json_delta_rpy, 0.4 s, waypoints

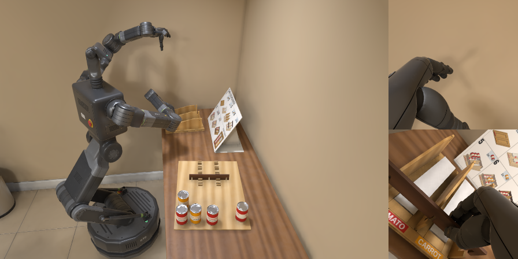R 477 14 871, 2 -9 -100, 91 -41 6, 0, tips 15 40 124, 19 55 126, 3 54 125, -12 52 121, -27 50 109. L 548 111 1367, 45 21 -87, -79 -36 -50, 96, tips 15 12 123, 21 -106 124, 4 -106 125, -13 -107 122, -28 -104 102. Base. Camera -477 -1281 1843, 56 61 -56, 74 -68 1

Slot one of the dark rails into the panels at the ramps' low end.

{"right": {"position": {"x": -0.3, "y": 0.1, "z": -12.7}, "thumb": {"thumb_x": -1.1, "thumb_y": 31.1, "thumb_z": -15.3}, "index": {"index_x": -0.2, "index_y": -22.3, "index_z": -10.8}, "middle": {"middle_x": 1.0, "middle_y": -7.0, "middle_z": -3.7}, "ring": {"ring_x": 0.2, "ring_y": -1.3, "ring_z": -0.5}, "little": {"little_x": 0.7, "little_y": -0.6, "little_z": -0.2}}, "left": {"position": {"x": 0.1, "y": 0.2, "z": 0.0}}}
